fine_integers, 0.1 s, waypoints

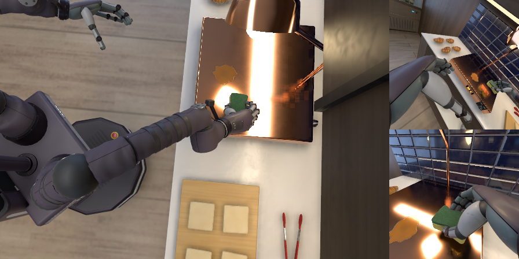R 731 -360 135, 47 36 -81, 76 -63 16, 47, tips 16 9 140, 21 71 141, 4 71 141, -13 67 136, -28 68 121. L 544 70 259, 17 -88 -44, -93 -28 21, 114, tips 15 24 137, 21 -109 141, 4 -109 141, -13 -110 136, -28 -111 118. Camera 450 -441 1083, 11 12 -99, 77 -64 0
73072,-36047,13494,-25777,-12856,-9178,4663,1577,906,14022,2120,7070,14100,392,7068,14066,-1257,6734,13636,-2781,6774,12065,54422,6970,25887,18194,-11705,9310,11420,1503,2438,13741,2106,-10926,14062,400,-10931,14050,-1255,-10998,13595,-2806,-11108,11815

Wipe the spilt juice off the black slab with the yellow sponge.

73176,-32896,13427,-25592,-13094,-9142,3047,1479,1531,13982,2116,6924,14074,408,6902,13973,-1300,6519,13619,-2782,6753,12062,54352,6946,25952,18192,-11707,9323,11420,1503,2438,13741,2106,-10926,14062,400,-10931,14051,-1255,-10998,13595,-2806,-11108,11815
